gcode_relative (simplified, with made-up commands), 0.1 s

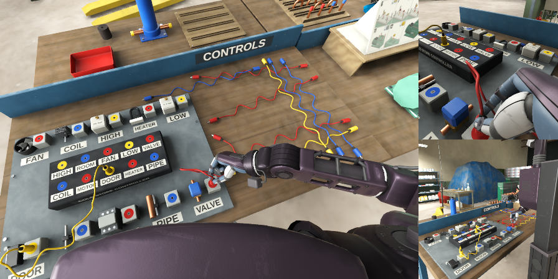R 269 -15 84, -38 48 -79, 78 63 1, 0, tips 13 30 104, 14 47 105, 5 37 60, -8 34 54, -18 33 48. Base. Head 0 62. Camera 114 -3 605, 47 0 -88, 0 -100 0

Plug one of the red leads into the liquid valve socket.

G91 G1 X0.0 Y0.0 Z0.0 A0.0 B0.0 C0.0 S0.3
M100 (thumb) 0.0 -1.6 0.8
M100 (index) 0.0 1.8 0.8
M100 (middle) 0.0 0.1 -1.3
M100 (little) -0.5 -0.3 -1.4
